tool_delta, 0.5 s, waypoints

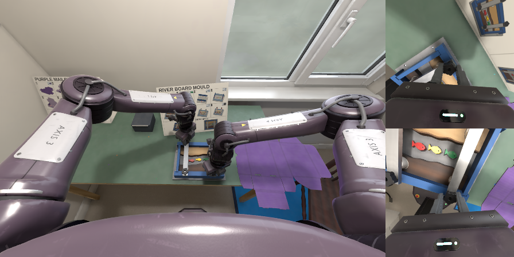R 101 616 213, 0 100 0, 92 0 40, 31. L -34 615 386, 0 100 0, 60 0 80, 31. Base. Head 0 52. Camera 696, 0 79 61, 100 0 0

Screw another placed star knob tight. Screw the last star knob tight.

R501501500499500628487 L501500501500500621487 B500500500
